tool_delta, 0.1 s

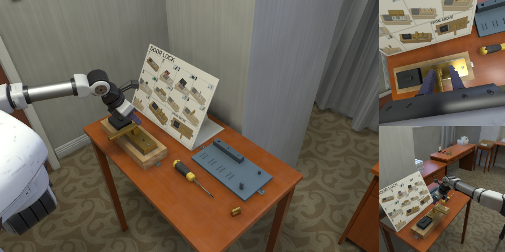R -226 711 874, 34 90 28, 65 0 -76, 34. Base. Camera 865, -2 65 76, 100 4 0

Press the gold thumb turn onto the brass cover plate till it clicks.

R507551499499499503500 B500500500
